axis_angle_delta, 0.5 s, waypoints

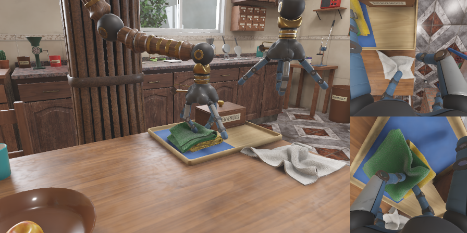R 434 219 56, 0 0 -100, 0 100 0, 32, tips 0 -25 178, 141 0 162, 0 27 179, -143 0 160. L 575 478 212, 0 -1 -100, -71 71 0, 61, tips 0 41 179, 146 0 158, 0 -40 179, -146 0 157. Base. Camera 1167 -306 389, -83 47 -30, 49 87 0

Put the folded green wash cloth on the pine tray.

right position: 0.0 0.9 0.7; rotation: 0.30 0.18 0.94 0.4; gripper: 5.3; thumb: 0.0 -1.6 0.2; index: 0.5 0.0 -0.4; middle: 0.0 0.8 0.0; ring: -0.3 0.0 -0.2
left position: 0.0 0.0 0.0; rotation: 0.28 -0.17 0.95 0.6; gripper: 6.1; thumb: 0.0 0.0 0.0; index: 0.0 0.0 0.0; middle: 0.0 0.0 0.0; ring: 0.0 0.0 0.0
base: 0.0 0.0 0.0
